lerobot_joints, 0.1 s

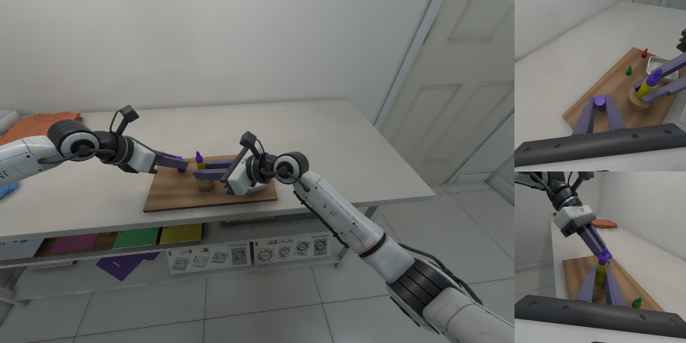R joints 40 7 -46 84 -117 46 -30, 550 165 74, 32 87 -38, 94 -35 -1, 21. L joints 68 63 -76 100 -104 43 5, 600 244 56, 58 -38 -72, -55 -83 0, 24. Torso joints 279. Camera 152 2 471, 71 2 -70, 3 -100 0
{"right_j1.pos": 40.1, "right_j2.pos": 6.7, "right_j3.pos": -45.6, "right_j4.pos": 84.3, "right_j5.pos": -117.1, "right_j6.pos": 45.9, "right_j7.pos": -29.9, "right_grip.pos": 16, "left_j1.pos": 67.7, "left_j2.pos": 62.5, "left_j3.pos": -75.8, "left_j4.pos": 100.3, "left_j5.pos": -104.3, "left_j6.pos": 42.6, "left_j7.pos": 4.8, "left_grip.pos": 18, "t1.pos": 279.2}

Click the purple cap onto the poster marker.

{"right_j1.pos": 40.1, "right_j2.pos": 6.6, "right_j3.pos": -45.6, "right_j4.pos": 84.2, "right_j5.pos": -116.9, "right_j6.pos": 45.9, "right_j7.pos": -30.0, "right_grip.pos": 0, "left_j1.pos": 71.1, "left_j2.pos": 63.1, "left_j3.pos": -73.7, "left_j4.pos": 101.6, "left_j5.pos": -101.6, "left_j6.pos": 47.5, "left_j7.pos": 4.8, "left_grip.pos": 0, "t1.pos": 279.3}
